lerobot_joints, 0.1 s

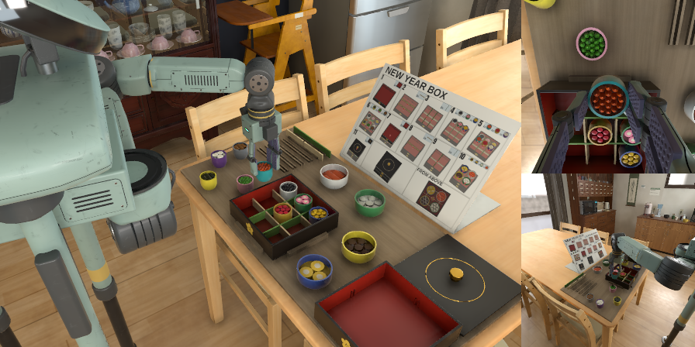R joints -100 108 81 121 71 87 -126, 550 236 834, 1 1 -100, 97 23 1, 45. Torso joints 544. Base. Camera 241 -670 1523, 25 76 -60, 94 -34 -3
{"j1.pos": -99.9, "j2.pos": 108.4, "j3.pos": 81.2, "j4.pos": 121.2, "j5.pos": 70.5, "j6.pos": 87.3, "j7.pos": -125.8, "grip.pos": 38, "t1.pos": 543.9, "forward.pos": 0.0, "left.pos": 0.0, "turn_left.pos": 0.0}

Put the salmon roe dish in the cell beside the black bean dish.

{"j1.pos": -98.5, "j2.pos": 107.4, "j3.pos": 79.3, "j4.pos": 125.5, "j5.pos": 70.1, "j6.pos": 87.6, "j7.pos": -131.9, "grip.pos": 31, "t1.pos": 543.3, "forward.pos": -0.1, "left.pos": 0.0, "turn_left.pos": 0.0}
